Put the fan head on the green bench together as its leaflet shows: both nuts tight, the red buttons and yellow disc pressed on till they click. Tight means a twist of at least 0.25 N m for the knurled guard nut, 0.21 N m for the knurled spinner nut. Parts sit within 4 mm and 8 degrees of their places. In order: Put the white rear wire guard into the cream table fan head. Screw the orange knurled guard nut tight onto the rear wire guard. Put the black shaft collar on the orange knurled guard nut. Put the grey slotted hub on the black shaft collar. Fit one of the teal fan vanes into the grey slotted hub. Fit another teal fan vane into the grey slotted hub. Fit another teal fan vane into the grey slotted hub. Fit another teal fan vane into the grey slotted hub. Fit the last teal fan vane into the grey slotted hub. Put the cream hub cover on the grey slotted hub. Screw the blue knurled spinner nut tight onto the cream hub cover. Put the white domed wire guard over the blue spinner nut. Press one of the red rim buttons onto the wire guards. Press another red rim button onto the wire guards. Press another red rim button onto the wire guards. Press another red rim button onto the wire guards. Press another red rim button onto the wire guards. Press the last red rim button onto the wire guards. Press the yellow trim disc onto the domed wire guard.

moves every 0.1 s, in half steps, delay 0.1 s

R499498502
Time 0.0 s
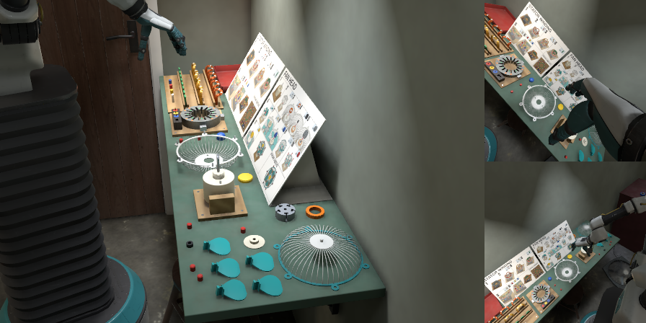C530 R440614602500600500588500547096t515488623i521606624m504606625r487607622l472604602e389522531

E511499
E536498
E566496
E587495
E588495
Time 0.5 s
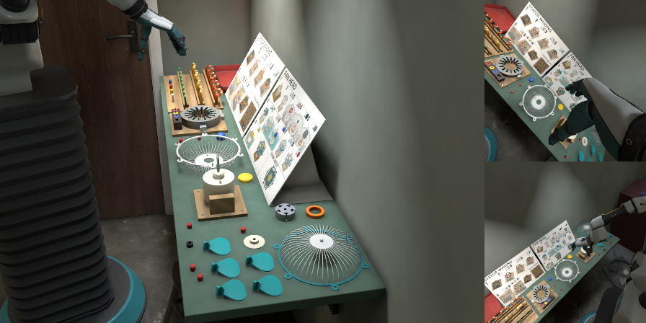C530 R440614602500600500588500547096t515488623i521606624m504606625r487607622l472604602e389522531

E566496
hold
hold
hold
hold
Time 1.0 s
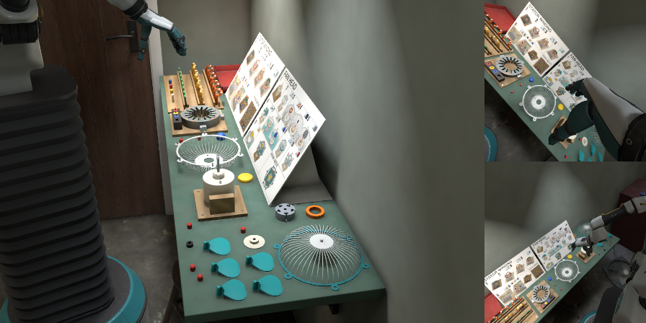C530 R440614602500600500588500547096t515488623i521606624m504606625r487607622l472604602e389522531

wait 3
R497498506
R494498509504502503500
R491500517511506508500
R485502524520510514500
R480500531527514519500
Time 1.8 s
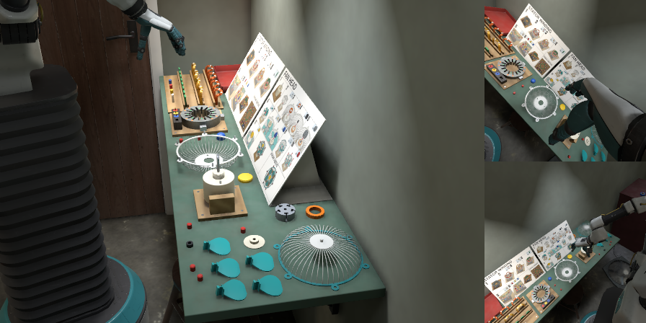C530 R439615603497600504589501545096t515488623i521606624m504606625r487607622l472604602e390522531

R474498538532518524500
R471494545539522532500
R470488551546528537500
R471482556551532544500
R475472558553536551500
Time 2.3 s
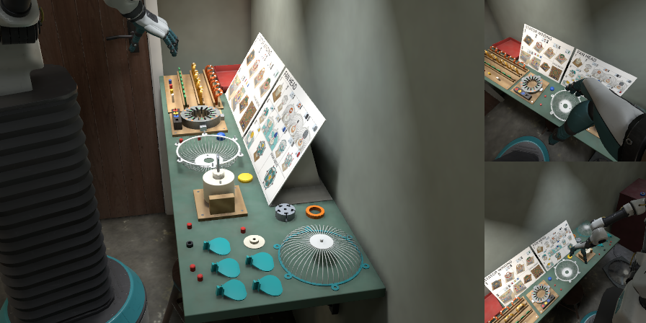C530 R432613615477590538595512530096t515488623i521606624m504606625r487607622l472604602e394531524

R481462555558538556500
R490454551561542563500
R500448543564546569500
R514444533563546573500
R528442522564548580500
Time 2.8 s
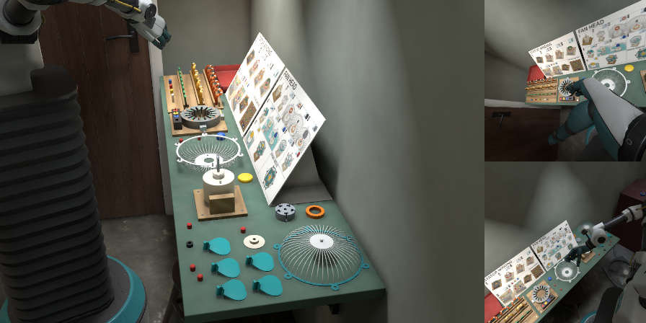C530 R428601630465536587584553512096t515488623i521606624m504606625r487607622l472604602e400548514

R541448510565548588500
R552458496564548590500
R565470482565548594500
R571488471563546598500
R572508463560544599500
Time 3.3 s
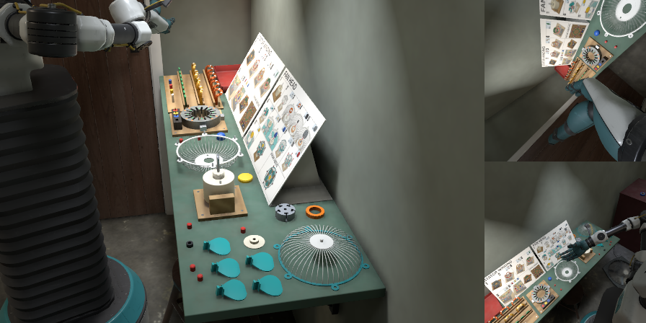C530 R442586630511465593529591531096t515488623i521606624m504606625r487607622l472604602e401574505

R567528458560542601500
R562548455560540603500
R553566455556538600500
R542580459553534596500
R527590465553532596500
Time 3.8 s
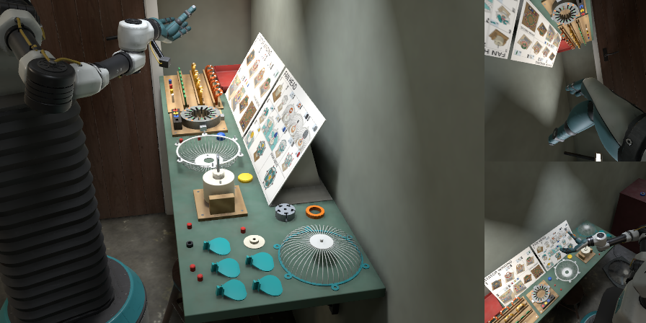C530 R462596616579468552472558577096t515488623i521606624m504606625r487607622l472604602e395601503

R514594472550528591500
R501594482546526586500
R490590490541524581500
R480586498538520577500
R475578503536516568500
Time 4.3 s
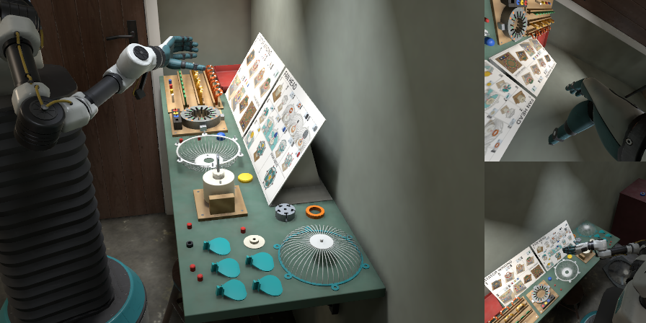C530 R465624606592528527475489596096t515488623i521606624m504606625r487607622l472604602e384624506

R472568507531514563500
R471556511526512554500
R471548513523510547500
R475538512519508538500
R480526510513506529500
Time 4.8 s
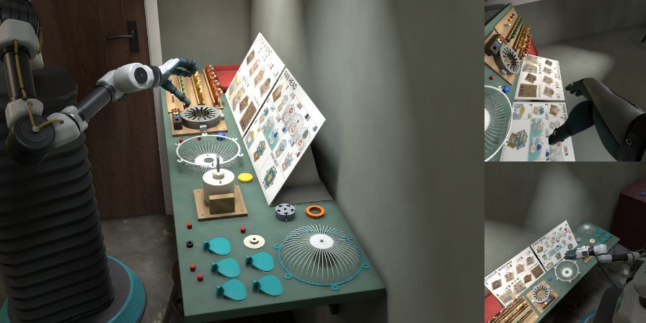C530 R457644607569566530503456590096t515488623i521606624m504606625r487607622l472604602e374636511

R486516510510504520500
R493508507506502511500
R497504506501500504500
R499500504
hold
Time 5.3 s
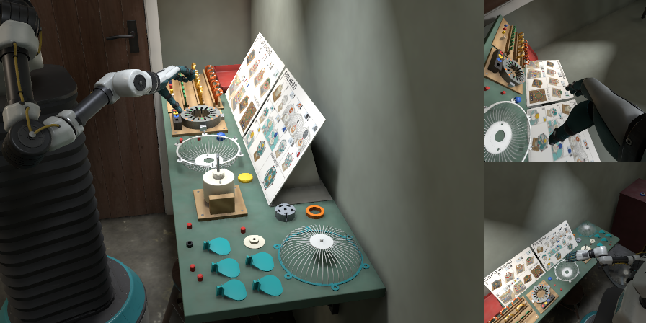C530 R453649609558574534514450585096t515488623i521606624m504606625r487607622l472604602e371639513

hold
hold
hold
R501498506
R500496508
hold
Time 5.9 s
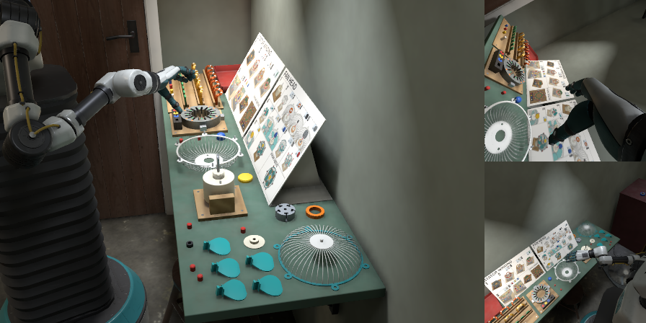C530 R453649609558574534514450586096t515488623i521606624m504606625r487607622l472604602e371639513

hold
hold
R505522497497498506500t500510501i500490501m500489500r500489500l500492504
R511548488493496513500t500512501i500488501m500488500r500488500l500491505
R517568477490496519500t500513501i500486501m500488500r500489500
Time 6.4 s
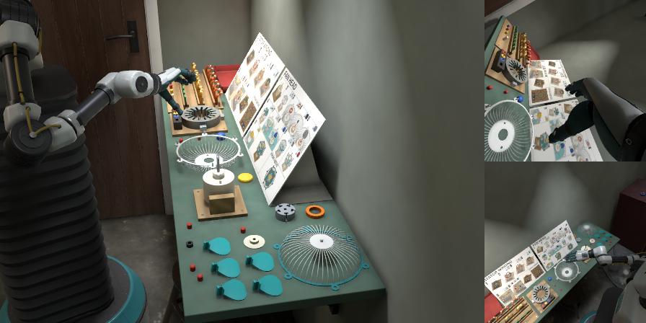C530 R454652608556576533514452586092t515493624i521600626m504601625r488601622l472600604e372639513

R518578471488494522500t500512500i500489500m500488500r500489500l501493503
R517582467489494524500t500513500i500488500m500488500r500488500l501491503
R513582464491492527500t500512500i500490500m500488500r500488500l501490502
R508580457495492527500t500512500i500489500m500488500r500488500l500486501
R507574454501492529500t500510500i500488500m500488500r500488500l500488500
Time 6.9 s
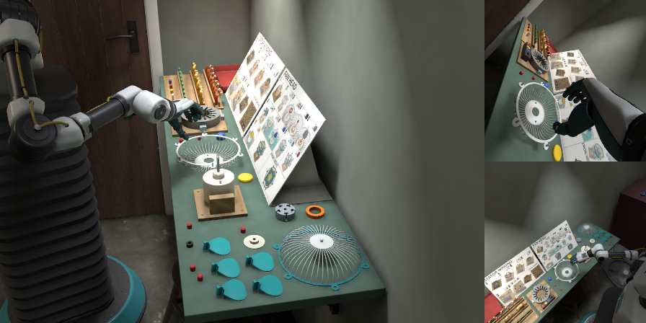C530 R457674598535589529518463591055t515512624i521581626m504582625r488583622l473586609e376634511

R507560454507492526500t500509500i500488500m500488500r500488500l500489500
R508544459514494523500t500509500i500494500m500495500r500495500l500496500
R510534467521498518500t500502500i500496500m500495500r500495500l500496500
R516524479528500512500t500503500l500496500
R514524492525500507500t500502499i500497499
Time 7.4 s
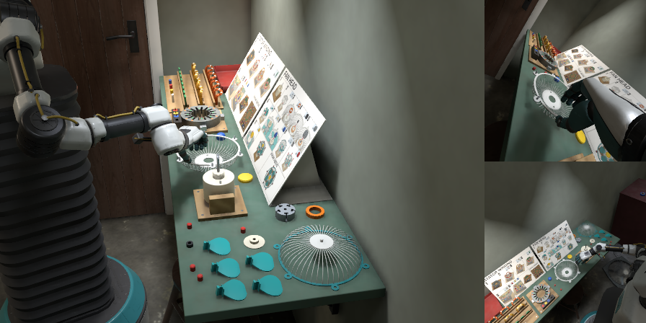C530 R459689587516590541522456587031t515523625i521569626m504569625r488570622l473573609e383629509

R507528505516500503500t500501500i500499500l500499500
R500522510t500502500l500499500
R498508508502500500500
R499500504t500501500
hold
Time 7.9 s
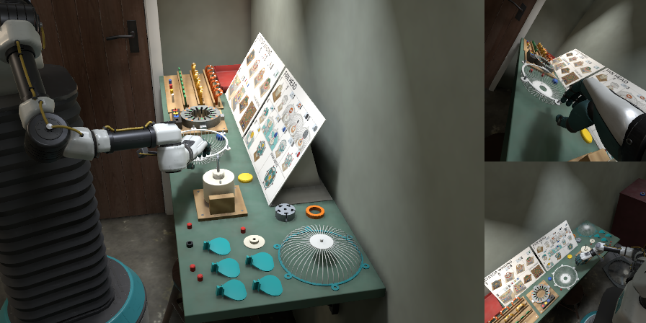C530 R461694588514585551523447582027t515526624i521568626m504568625r488568622l473570609e383636515

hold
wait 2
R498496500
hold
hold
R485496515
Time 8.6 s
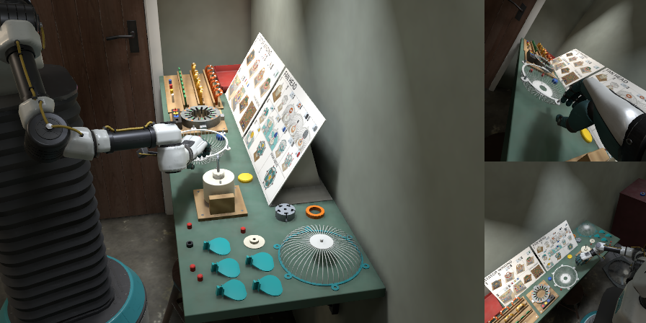C530 R461694587514585551523448582027t515526624i521568626m504568625r488568622l473570609e383636515

R470494529
R460494539
R455496544500502500500
R462498539
R472500529
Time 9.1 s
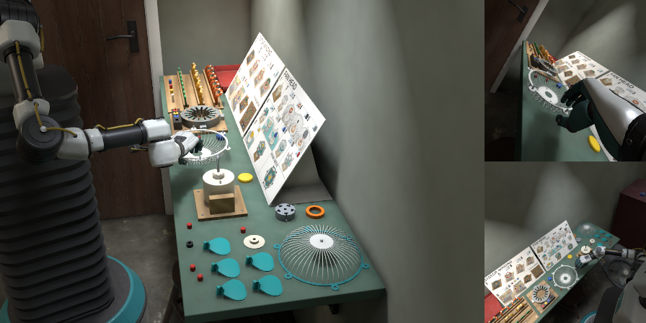C530 R453694595514585550523448582027t515526624i521568626m504568625r488568622l473570609e378637514

R485500515
hold
hold
R504512513
R504526523
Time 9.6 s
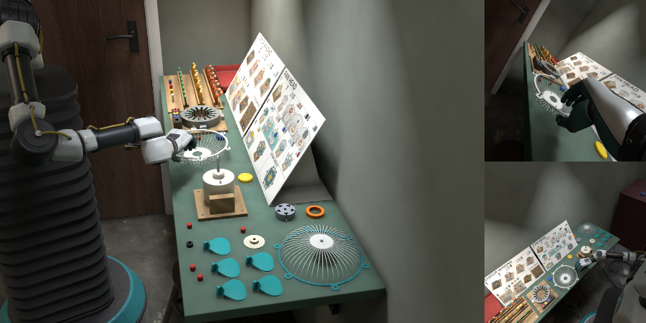C530 R449694598514585550524448582027t515526624i521568626m504568625r488568622l473570609e375639514

R505532527500502500500
R506530523
R504528521498500500500
R505524517
R502514511
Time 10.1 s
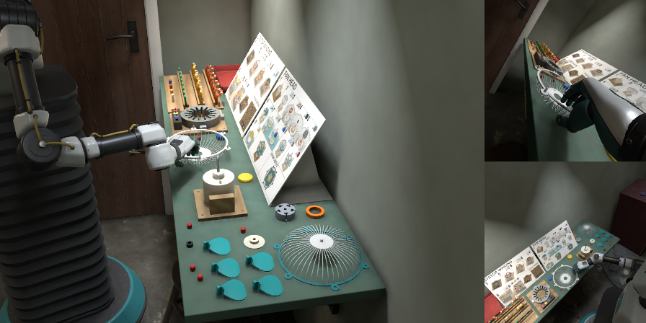C530 R450702604514585550524448582027t515526624i521568626m504568625r488568622l473570609e372650525

hold
hold
hold
R500498502t500505500i500494500m500495500r500495500l500495500
hold
R501500504i500494500m500495500r500495500l500495500
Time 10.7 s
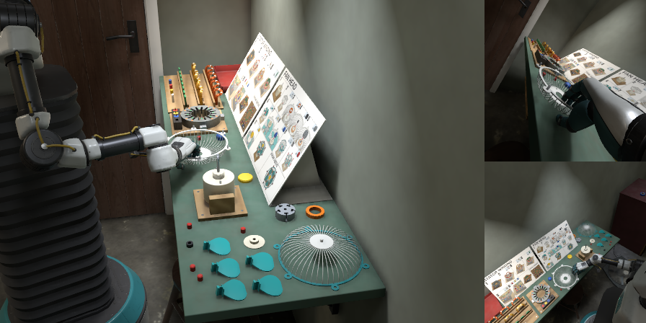C530 R451705605514585550524448582025t515526624i521567626m504567625r488568622l473569609e372652528

Rt500504500i500493500m500495500r500494500l500494500
R500500502t500504500i500494500m500495500r500495500l500499500
Rt500504500i500493500m500494500r500494500
Rt500504500i500493500m500494500r500494500
Rt500504500i500494499m500494500r500494500
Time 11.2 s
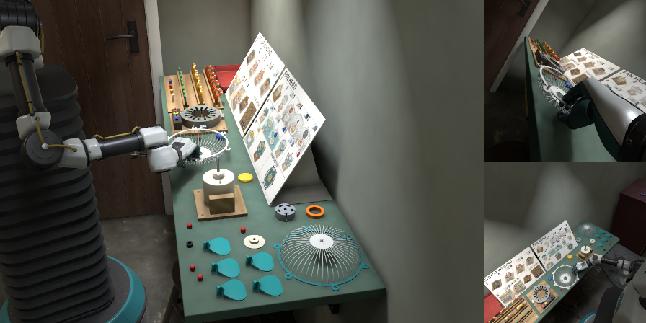C530 R451705605514585550524448582009t515534624i521556626m504558626r488559622l473564610e372652528

Rt500504500m500494500r500494500
Rt500505500r500500499
Rt500508497i500494498m500498498r500497499l500499500
R500492502t502522491i499486495m500496497r501495498l500498499
R499466504t504534481i498479490m501492494r501494498l500497499
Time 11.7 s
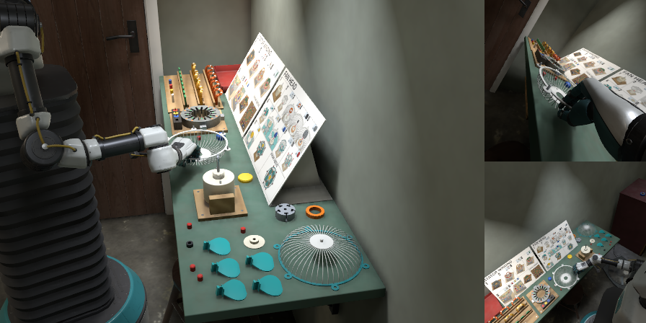C530 R451705605514585550524448582000t515537625i521552626m504551626r487555622l472564610e372652528

R499436504t505537479i497478489m501492495r501494497
R500410502t505537479i496477488m501492496r501494497
R500400502i497476488
R497410504t504535480r500496498l500499500
R497432504i497475487
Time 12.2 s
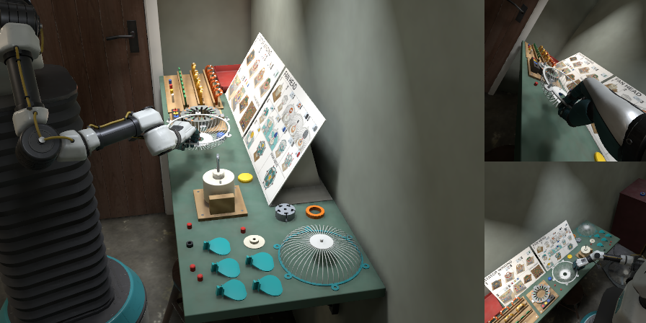C530 R451688605514586549524448582000t516540623i521551626m505550624r488552621l472562609e375643518

R499464504
R499486506
hold
R499498504502500498500
hold
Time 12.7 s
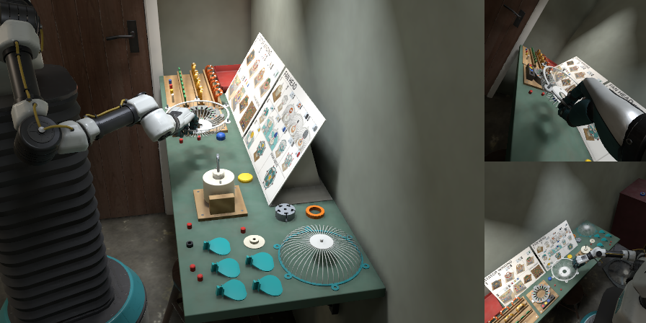C530 R451679605514586550524448582000t516539624i521551626m505549624r487551621l472561609e378637513

hold
hold
B498497499
B494491499
R498496500 B489485498
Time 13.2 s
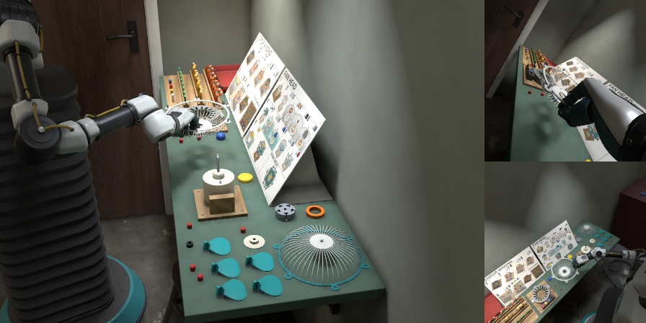C530 R451679605515585550524448582000t516539624i521551626m505549624r487551621l472561609e378637513

B486480497
B483475496
Rt504536480i497475487m499494497 B480471495
B478469495
B478469495
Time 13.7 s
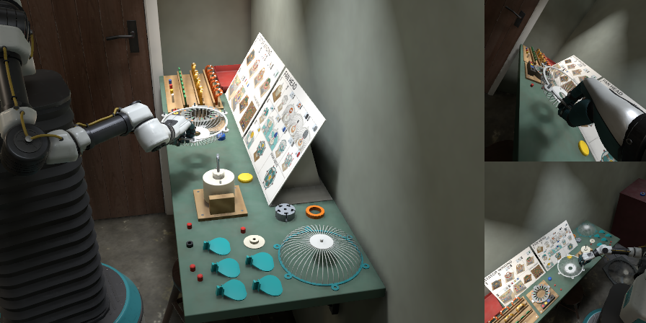C530 R449679589515585550525448581000t516539624i521551626m505549624r487551621l472561609e375636498

B478470495
B480472495
B482474496
B485478497
B489484498
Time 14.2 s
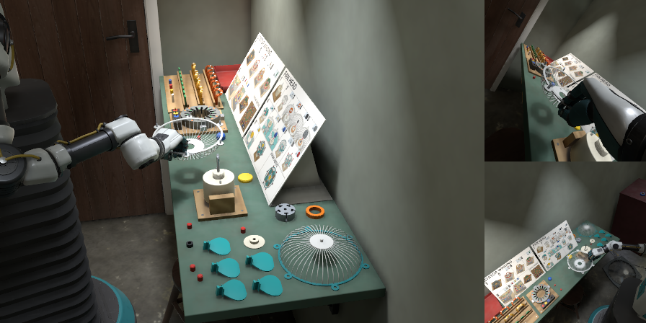C530 R446679567516585550526448581000t516539624i521551626m503549624r487551621l472561609e370637478

B493490498
hold
Rt503536480m501495498
hold
hold
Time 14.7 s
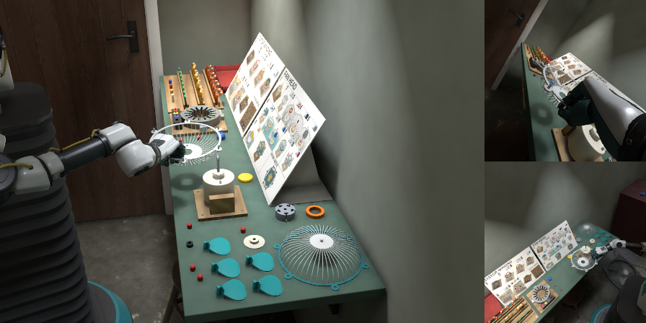C530 R445679561517585550527448581000t516539624i521551626m504549624r487551621l472561609e368637472

hold
R517470493498494498500
R536444487496486497500
R555436474496484497500
R565440457496484497500
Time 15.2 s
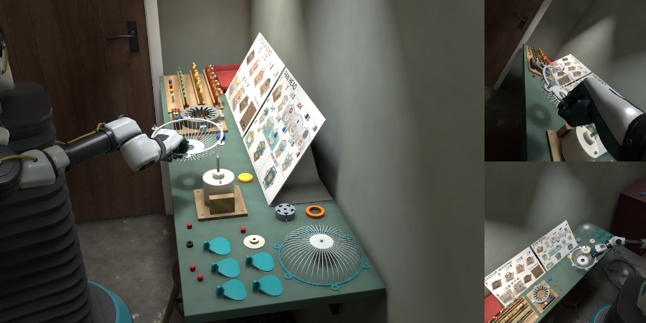C530 R449674559515586549522449583000t516540624i521551626m504550625r487552621l472561609e374632470

R566446441498486500500
R562456429500490500500
R561468420500494502500i497474486r501496499
R559480422498496502500
R549492435498498502500
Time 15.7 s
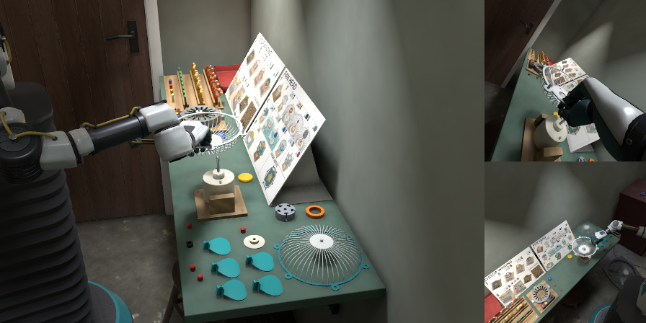C530 R466662542510587549513451586000t516540624i521551626m504550625r487552621l472561609e387621470

R538500453498500502500
R522500475498500502500
hold
hold
Rr501495498
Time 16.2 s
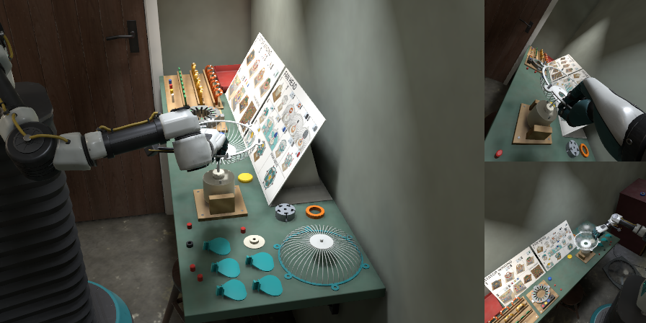C530 R475661530508588547513452587000t516540624i521551626m504550625r487552622l472561609e393623475

hold
hold
hold
R496496501
hold
hold
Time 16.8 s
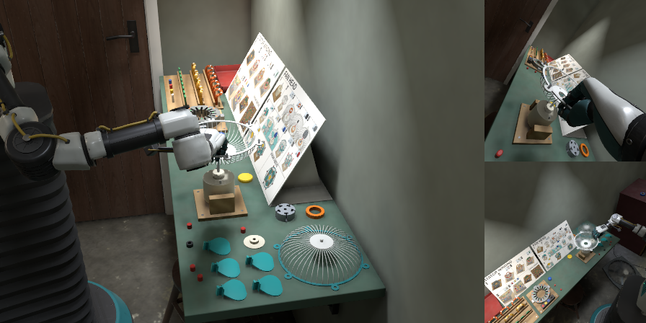C530 R475661530508588547513452587000t516539624i521551626m504550625r488551622l472561609e393623475

hold
R491524505500506500500
R487554508498510500500
R487566506
R493556503500502498500
